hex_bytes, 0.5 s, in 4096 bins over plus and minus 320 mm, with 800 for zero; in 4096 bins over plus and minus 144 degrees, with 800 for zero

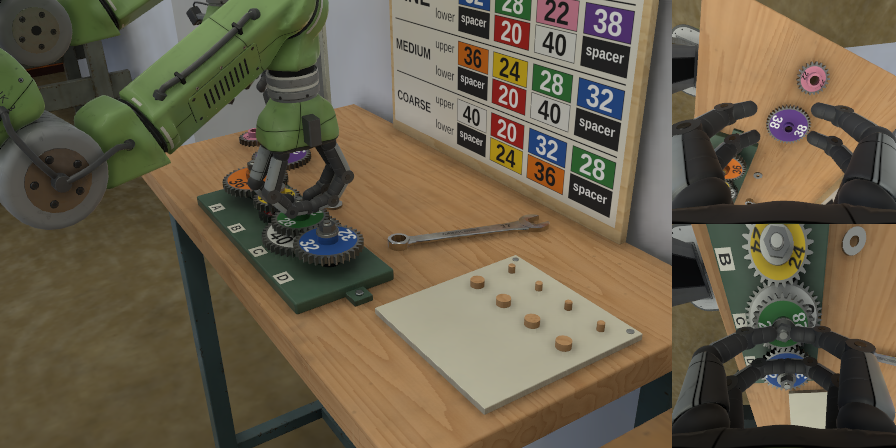R -66 403 801, 0 100 0, 90 0 44, 12, tips 19 -14 131, 18 14 132, -18 6 128, -18 -5 127. L -186 360 1155, 0 100 0, 65 0 76, 55, tips 18 35 135, 18 -36 135, -18 -35 135, -18 35 135. Base. Camera 466, -3 47 88, 100 7 0

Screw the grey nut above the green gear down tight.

8037F87FD7FD7FC84BFFF800800800800800800800800800800800800802801801800800800904800800800800800800800800800800800800800800800
